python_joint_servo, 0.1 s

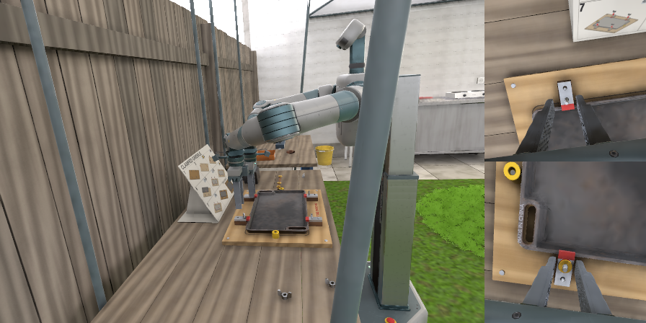R joints 82 7 -107 93 -99 73 -92, 538 61 837, 0 0 -100, -1 100 0, 34. L joints 89 53 -108 111 82 -73 -120, 549 302 890, 0 0 -100, 1 -100 0, 38. Torso joints 751. Base. Camera 299 1376 1372, 20 -94 -27, -98 -18 -8
right.servo_j([1.438, 0.120, -1.861, 1.628, -1.733, 1.276, -1.598])
right.gripper.move(0.034)
left.servo_j([1.554, 0.920, -1.876, 1.940, 1.438, -1.276, -2.088])
left.gripper.move(0.038)
torso.move(0.751)
base.move(0.000, 0.000, 0.000)

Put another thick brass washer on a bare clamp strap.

right.servo_j([1.487, 0.156, -1.833, 1.670, -1.691, 1.306, -1.608])
left.servo_j([1.551, 0.903, -1.873, 1.954, 1.433, -1.279, -2.022])
left.gripper.move(0.060)
